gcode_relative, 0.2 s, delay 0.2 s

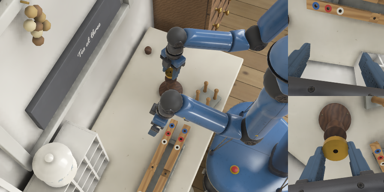R 486 47 839, 6 13 -99, -93 37 -1, 44. L 431 296 897, 25 0 -97, 0 100 0, 94. Base. Camera 157 808 2239, 24 -39 -89, -90 -42 -6

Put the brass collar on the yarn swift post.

T1 G91 G1 X0.2 Y0.6 Z-3.0 A0.0 B0.0 C0.0 S35.0
